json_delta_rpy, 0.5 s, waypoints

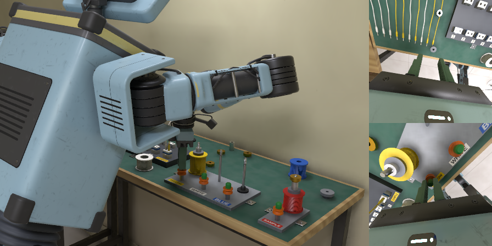R 361 -87 63, 0 0 -100, -64 -77 0, 15. L 360 365 161, -1 0 -100, 0 -100 0, 39. Base. Camera -593 -968 605, 70 64 -30, 68 -73 3

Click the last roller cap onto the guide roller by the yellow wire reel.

{"right": {"position": {"x": -0.6, "y": 0.3, "z": -12.1}, "grip": 0.00}, "left": {"position": {"x": -0.1, "y": 0.1, "z": 0.0}, "rotation": {"roll": 0.0, "pitch": -0.1, "yaw": 0.0}}, "base": {"forward": 0.1, "left": 0.0, "turn_left": 0.0}}
